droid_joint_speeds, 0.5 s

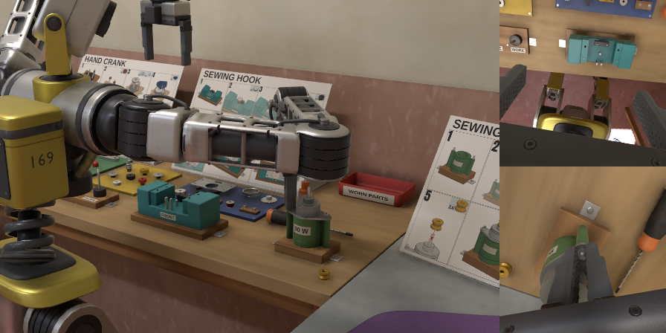R joints 83 67 -82 119 -92 93 -85, 376 -275 100, 0 0 -100, 69 73 0, 9. L joints 142 21 -103 93 -42 96 -112, 346 52 367, 0 0 -100, 0 -100 0, 110. Torso joints 376. Base. Camera -675 -1096 608, 71 63 -31, 66 -75 0

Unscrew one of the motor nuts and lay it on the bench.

[0.02, 0.00, -0.02, 0.01, 0.01, -0.01, -1.93, 0.83, 0.00, 0.00, 0.00, 0.00, 0.00, 0.00, 0.00, 0.00, -0.001, 0.000, 0.000, 0.000]
